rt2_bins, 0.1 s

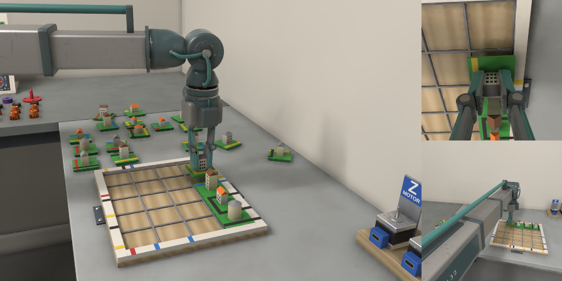R 777 -146 52, 0 0 -100, 100 1 0, 16. Base. Camera 522 -851 404, 34 86 -38, 93 -35 2

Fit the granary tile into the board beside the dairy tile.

0 128 128 127 128 128 128 255 128 128 128
